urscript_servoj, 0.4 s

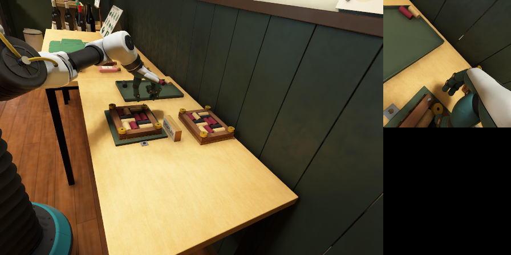R joints -2 30 94 5 -64 45, 422 -464 77, -2 0 -100, 79 -61 -1, 44, tips 15 18 124, 24 76 125, 6 77 125, -10 40 66, -21 39 59. Torso joints 442. Base. Camera -270 -738 430, 84 9 -53, 20 -97 15
servoj([-0.0395, 0.5300, 1.6411, 0.0881, -1.1219, 0.7907])
rq_move(138)
set_thumb([0.015, 0.018, 0.124])
set_index([0.024, 0.076, 0.125])
set_middle([0.006, 0.077, 0.125])
set_ring([-0.010, 0.040, 0.066])
set_little([-0.021, 0.039, 0.059])
set_torso([0.442])
set_base([0.000, 0.000, 0.0000])

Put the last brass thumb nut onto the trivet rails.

servoj([-0.0558, 0.5372, 1.6473, 0.0769, -1.1149, 0.8204])
rq_move(137)
set_ring([-0.010, 0.040, 0.065])
